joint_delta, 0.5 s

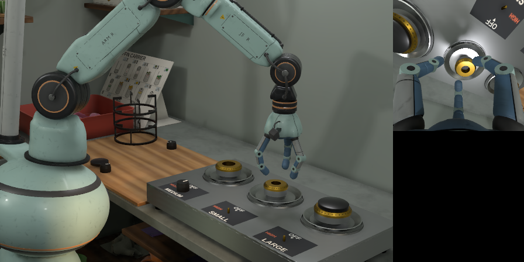R joints 46 34 90 7 51 -139, 370 -395 167, 0 -1 -100, 1 100 -1, 62, tips 0 -40 146, 34 19 146, -34 19 146. Torso joints 276. Base. Camera -638 -1339 673, 59 75 -29, 79 -61 1

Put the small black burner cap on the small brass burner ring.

R381371753501372607498t500502500i499500501m501500501
